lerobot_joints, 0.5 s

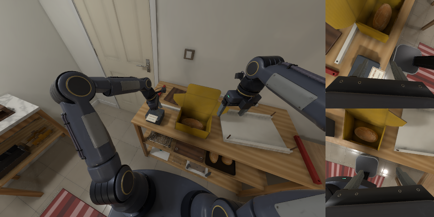R joints -6 13 11 86 -22 86 4, 435 -205 1195, 0 0 -100, 26 -96 0, 92. L joints 15 32 22 93 -11 54 -69, 506 153 1032, 6 -39 -92, -98 -21 3, 65. Torso joints 574. Base. Head 14 48. Camera 49 20 1586, 65 16 -75, 25 -97 0
{"right_j1.pos": -5.8, "right_j2.pos": 13.3, "right_j3.pos": 10.8, "right_j4.pos": 86.4, "right_j5.pos": -21.6, "right_j6.pos": 86.3, "right_j7.pos": 3.6, "right_grip.pos": 83, "left_j1.pos": 15.4, "left_j2.pos": 32.0, "left_j3.pos": 22.1, "left_j4.pos": 93.1, "left_j5.pos": -10.9, "left_j6.pos": 53.8, "left_j7.pos": -68.9, "left_grip.pos": 59, "t1.pos": 574.3, "forward.pos": 0.0, "left.pos": 0.0, "turn_left.pos": 0.0, "pan.pos": 14.3, "tilt.pos": 48.2}

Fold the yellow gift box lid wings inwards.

{"right_j1.pos": 0.7, "right_j2.pos": 22.7, "right_j3.pos": 12.5, "right_j4.pos": 77.1, "right_j5.pos": -23.5, "right_j6.pos": 84.4, "right_j7.pos": -29.8, "right_grip.pos": 45, "left_j1.pos": 15.4, "left_j2.pos": 54.0, "left_j3.pos": 30.2, "left_j4.pos": 51.7, "left_j5.pos": -5.0, "left_j6.pos": 80.4, "left_j7.pos": -88.9, "left_grip.pos": 27, "t1.pos": 574.3, "forward.pos": 0.0, "left.pos": 0.0, "turn_left.pos": 0.0, "pan.pos": 14.2, "tilt.pos": 48.2}
